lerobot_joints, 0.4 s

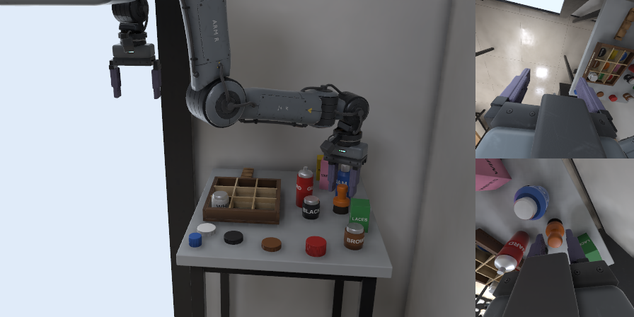R joints 1 -1 52 85 13 -85 -39, 274 -553 65, 0 1 -100, -44 -90 -1, 44. L joints 111 -8 -130 114 -43 4 -154, 320 -21 288, 0 0 -100, 0 -100 0, 94. Torso joints 653. Base. Camera -831 -408 555, 93 10 -35, 11 -99 0
{"right_j1.pos": 1.3, "right_j2.pos": -0.8, "right_j3.pos": 51.9, "right_j4.pos": 84.8, "right_j5.pos": 13.2, "right_j6.pos": -85.1, "right_j7.pos": -38.8, "right_grip.pos": 47, "left_j1.pos": 111.3, "left_j2.pos": -7.9, "left_j3.pos": -129.9, "left_j4.pos": 113.7, "left_j5.pos": -43.2, "left_j6.pos": 4.2, "left_j7.pos": -154.3, "left_grip.pos": 100, "t1.pos": 653.3, "forward.pos": 0.0, "left.pos": 0.0, "turn_left.pos": 0.0}

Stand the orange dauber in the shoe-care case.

{"right_j1.pos": 1.3, "right_j2.pos": -0.8, "right_j3.pos": 52.0, "right_j4.pos": 84.6, "right_j5.pos": 13.2, "right_j6.pos": -84.9, "right_j7.pos": -38.9, "right_grip.pos": 25, "left_j1.pos": 111.3, "left_j2.pos": -7.9, "left_j3.pos": -129.9, "left_j4.pos": 113.7, "left_j5.pos": -43.2, "left_j6.pos": 4.2, "left_j7.pos": -154.3, "left_grip.pos": 100, "t1.pos": 653.3, "forward.pos": 0.0, "left.pos": 0.2, "turn_left.pos": 0.0}
